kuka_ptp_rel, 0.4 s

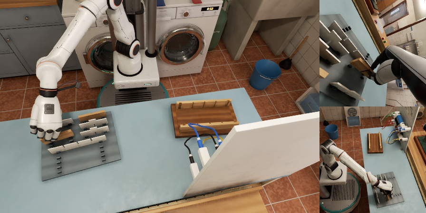R joints 38 9 103 27 33 -91, 606 -358 892, 14 -40 -91, 98 20 6, 0, tips 21 54 176, 24 81 178, 9 61 97, -14 57 87, -28 53 81. Torso joints 313. Camera 1043 23 1733, -54 11 -84, 13 99 5

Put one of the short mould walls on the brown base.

PTP_REL {A1 -2.32, A2 -4.76, A3 -1.43, A4 -5.89, A5 6.48, A6 2.73}
